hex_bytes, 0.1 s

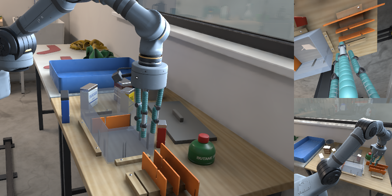R 16 403 847, -1 100 1, 75 1 -66, 33. Base. Camera 554, 2 34 94, 100 -5 0

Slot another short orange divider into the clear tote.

79B8CF88F8057FC7ADBD7800800800
